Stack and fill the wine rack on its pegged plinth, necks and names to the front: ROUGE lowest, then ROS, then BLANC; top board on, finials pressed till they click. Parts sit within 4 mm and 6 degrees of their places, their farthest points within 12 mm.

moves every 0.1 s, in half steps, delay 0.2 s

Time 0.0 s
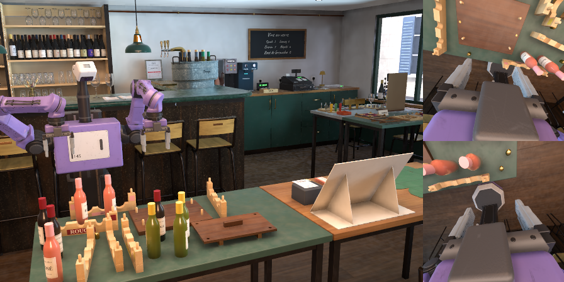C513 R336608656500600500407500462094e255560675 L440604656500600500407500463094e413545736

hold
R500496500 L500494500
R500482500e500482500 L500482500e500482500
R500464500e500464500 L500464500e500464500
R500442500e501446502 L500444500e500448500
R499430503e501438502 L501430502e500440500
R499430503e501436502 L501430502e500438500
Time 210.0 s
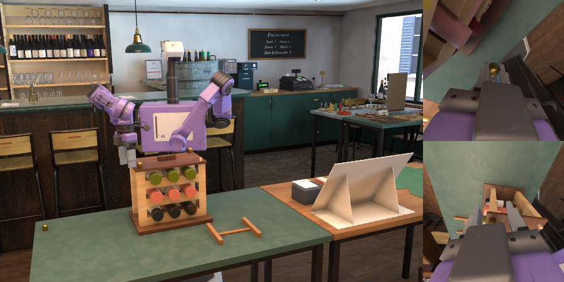C513 R413612613500600500437501577056e372551687 L461651695500600500421500561021e519533703

R364574467 L515348477e582474563
R362574472500506500500 L521352462502496499500e573482559
R362576481 L527358448502494499500e563488553
R360576491501506502500 L532364436502492499500e552492543
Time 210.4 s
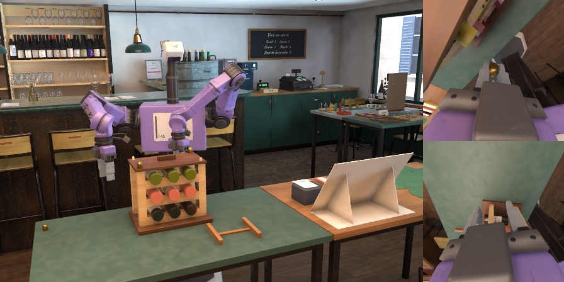C513 R393623607501600500439501579056e365558686 L462629693500600500420500561021e532529712

R361576502499506503500 L537370429500490500500e541494535
R362576515499506503500 L543388417500490500500e532498522
R362576524498506501500 L550410404499490498500e522506509
R365576534500506500500 L557440392499490498500e515514490
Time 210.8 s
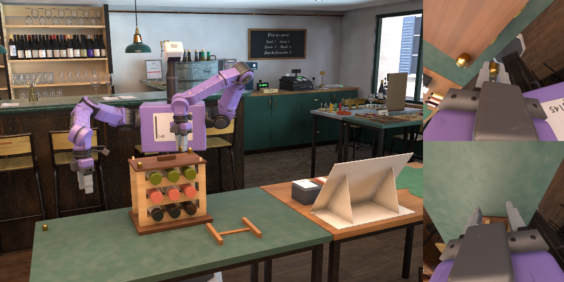C513 R372634605500600500441500581056e357564687 L467609684500600501418499557021e540528719

R365574540500506500500 L563468377499492498500
R367574548500506500500 L567492368500492500500
R368574555500506500500 L571512364500492500500
R375570558500506500500 L569528372499490498500e501538450
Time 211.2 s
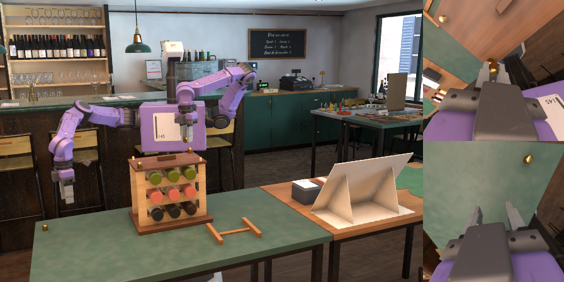C513 R352645610500600500444500583056e347569692 L475599669500600501416500554021e542530716

R385566560 L562538385
R401556553501504502500 L550540409497494499500
R423542542501504502500 L536536434
R448528527 L522528459498496501500
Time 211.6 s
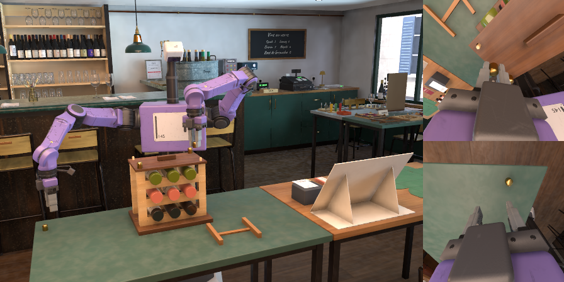C513 R334656618500600500446500584056e338573698 L485603650500600501413500550021e542536709

hold
hold
R495502503
hold
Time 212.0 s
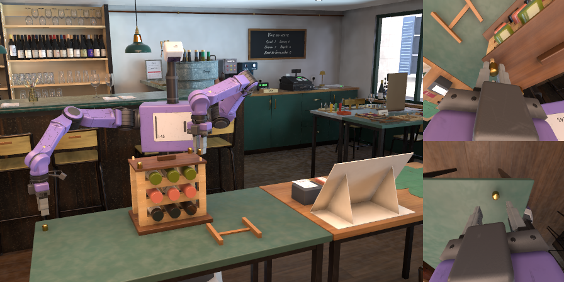C513 R326660623500600500447500585056e336575700 L488607643500600501413500549021e542538706

hold
hold
R501510502 L500504500
R501522502 L500508500
R499544503 L500514500
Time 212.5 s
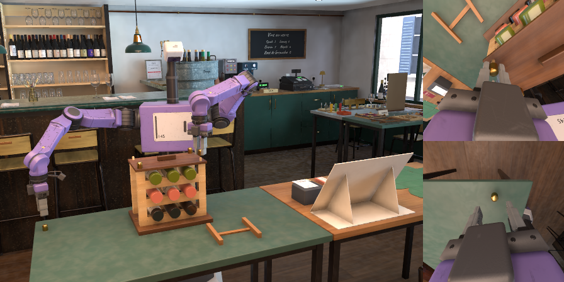C513 R325660623500600500447500585056e336575700 L488607643500600501412500548021e542538706

R499560503 L500520500
R499570503 L500524500
R499572503499500498500 L500526500499502498500
R499564503 L500524500
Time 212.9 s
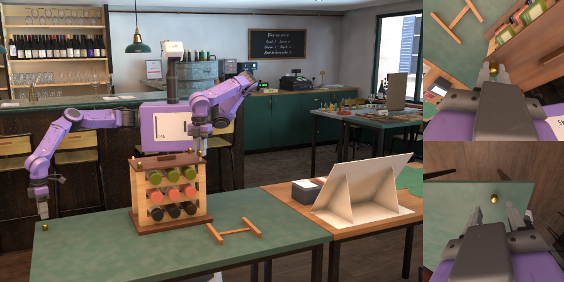C513 R325666623500600500447500585056e337579699 L488609643500600501412500548021e542539706

R499554503 L500522500
R499540503 L500514500500500500500
R499530503
hold
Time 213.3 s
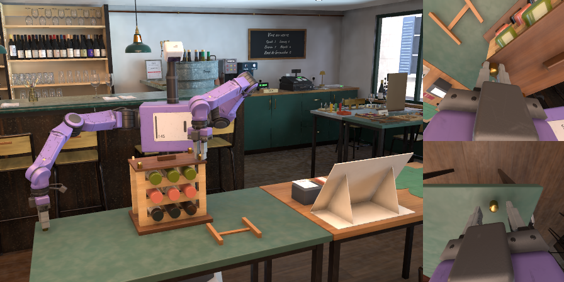C513 R325676623500600500447500585056e338584697 L488613643501600500413500549021e542539705

L500504500
hold
hold
hold
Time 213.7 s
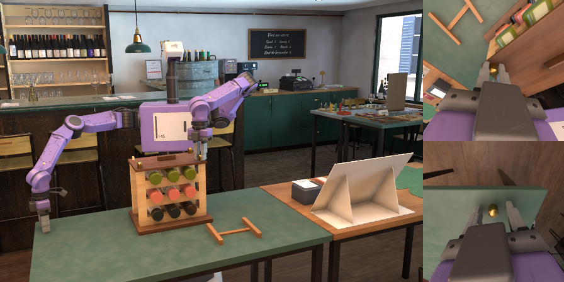C513 R325679624500600500447500585056e338585697 L488613643500600500413500549021e542539705

hold
L500508500
L500514500
L500520500
L500524500e504512491
L500526500
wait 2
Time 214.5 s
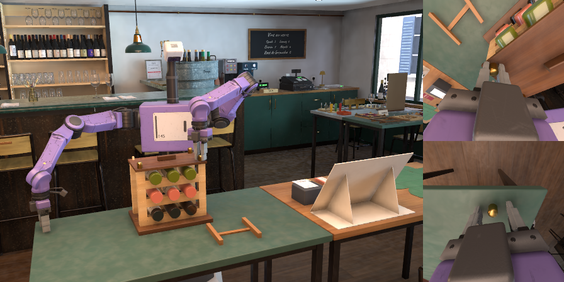C513 R325679624500600500447500585056e338585697 L488613643500600499413501549021e542540705

L500522500
L500514500
L500506500
L500504500
hold
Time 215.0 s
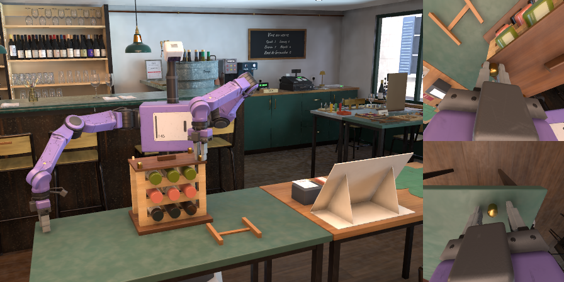C513 R325679624500600500447500585056e338585697 L488613643500600499413501549021e542540705

hold
hold
L500498500
L500494500
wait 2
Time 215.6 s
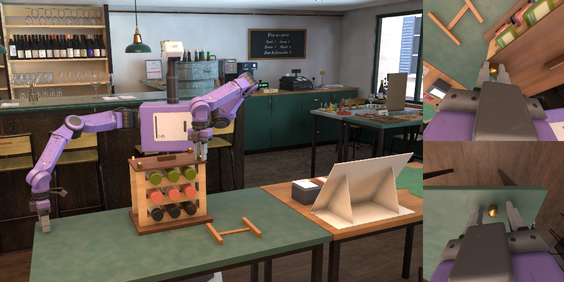C513 R325679624500600500447500585056e338585697 L488613643500600500413500549021e542540705

hold
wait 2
R500500500500500500460 L500494500499500498517
R500500500500500500460
R500502500500500500460
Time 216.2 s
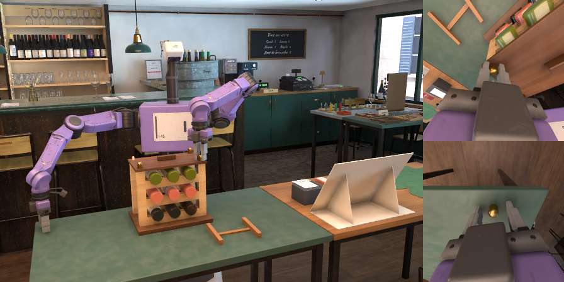C513 R325679624500600500447500585056e338585697 L488613643501600500413500549023e542540705

R500502500500500500477 L501502502500500500500
hold
hold
R500494500 L500496500
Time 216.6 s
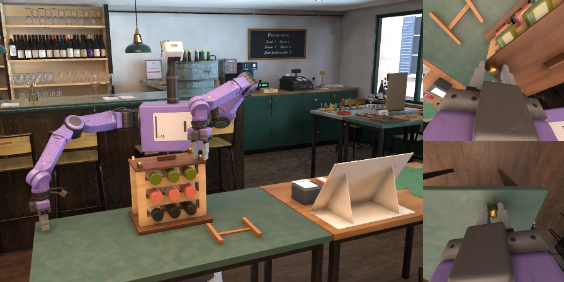C513 R325679624500600500447500585021e338585697 L488612643501600500413501549038e542539705

R500480500 L500488500
R500454500 L503474501502502499500
R500420500 L507456501502506499500
R505390502 L517444502500512500500
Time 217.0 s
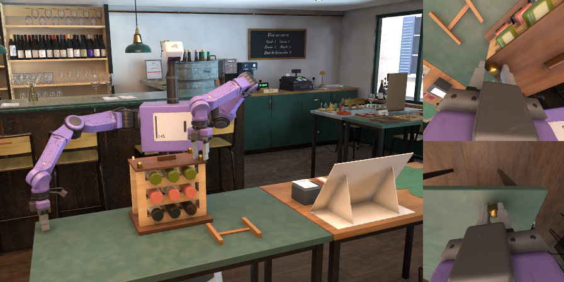C513 R325678624500600500447500585021e338584698 L488612643501600500413501549038e542539705

R517372507e483426532 L528442506500520500500
R536368513500498500500 L538448508501526502500e533502521
R561376522 L544460507501532502500e539510518
R587388529503496501500 L543470505501530502500
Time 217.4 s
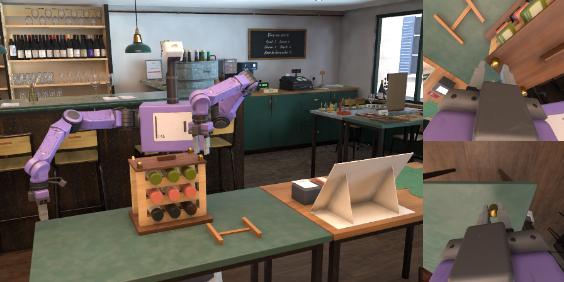C513 R326663624501600500447501585021e335574702 L491604644501600500416501554038e544537708

R609400536503494501500 L534480505500526500500
R625410541503492501500 L524488503
R631416545502492499500 L513494503500510500500
R637422546
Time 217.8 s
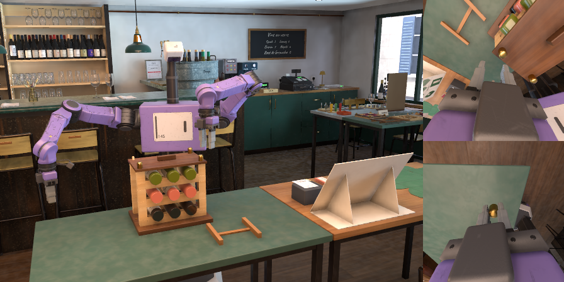C513 R338646628500600500445500584021e333565709 L497599644500600501425500566038e549539710

R638424545502494499500
R641426546502494499500
R641426546502492499500
R642426548500492500500
